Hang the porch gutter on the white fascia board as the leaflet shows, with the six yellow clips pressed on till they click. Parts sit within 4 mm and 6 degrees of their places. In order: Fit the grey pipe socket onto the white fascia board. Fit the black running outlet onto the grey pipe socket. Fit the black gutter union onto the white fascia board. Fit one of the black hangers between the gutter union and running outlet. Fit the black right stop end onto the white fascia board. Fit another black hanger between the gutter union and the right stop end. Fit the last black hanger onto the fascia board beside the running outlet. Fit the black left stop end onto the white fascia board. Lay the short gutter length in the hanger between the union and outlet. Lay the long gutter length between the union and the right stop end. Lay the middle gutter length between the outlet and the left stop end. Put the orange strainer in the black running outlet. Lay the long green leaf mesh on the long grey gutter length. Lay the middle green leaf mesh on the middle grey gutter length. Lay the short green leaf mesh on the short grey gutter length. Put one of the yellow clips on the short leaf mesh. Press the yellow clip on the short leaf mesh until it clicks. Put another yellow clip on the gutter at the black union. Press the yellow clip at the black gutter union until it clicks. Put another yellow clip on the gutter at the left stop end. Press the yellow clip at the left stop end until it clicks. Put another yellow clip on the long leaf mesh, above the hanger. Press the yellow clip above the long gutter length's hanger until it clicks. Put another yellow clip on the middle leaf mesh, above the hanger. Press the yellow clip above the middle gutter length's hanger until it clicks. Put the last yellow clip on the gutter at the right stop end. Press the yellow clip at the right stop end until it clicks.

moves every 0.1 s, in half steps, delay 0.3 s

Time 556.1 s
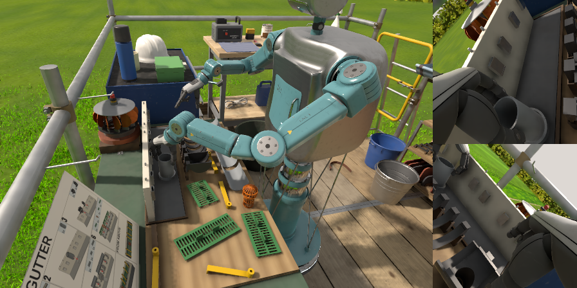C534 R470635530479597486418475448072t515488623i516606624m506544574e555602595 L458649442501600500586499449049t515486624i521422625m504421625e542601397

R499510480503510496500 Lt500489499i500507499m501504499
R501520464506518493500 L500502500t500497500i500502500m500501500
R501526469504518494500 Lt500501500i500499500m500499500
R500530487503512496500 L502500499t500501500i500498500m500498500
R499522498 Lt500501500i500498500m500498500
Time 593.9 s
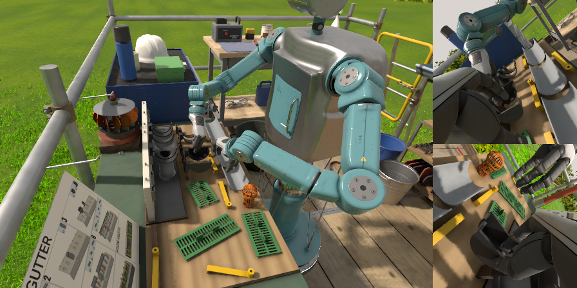C534 R485644458474596492525499403000t516540624i519553626m506544566e515609549 L512636427488597523546526415064t515493625i521414625m504414625e587601357

R479466605497502499500
R463468599
R452470598497500499500
R441474595497502499500
R432476590
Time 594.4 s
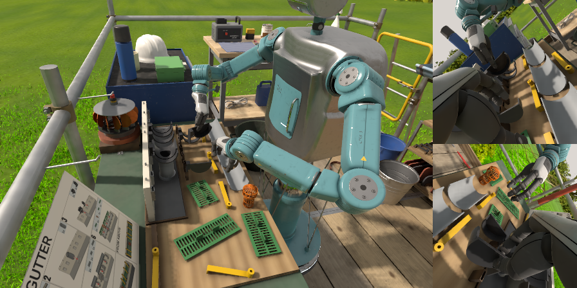C534 R485631479474596491524497403000t515540624i519553626m506544563e517602568 L512636427488597523546526415064t515493625i521414625m504414625e587601358

R427478584499502498500
R421478580497502499500t504513495
R416482575
R412484571498502501500
R409486565
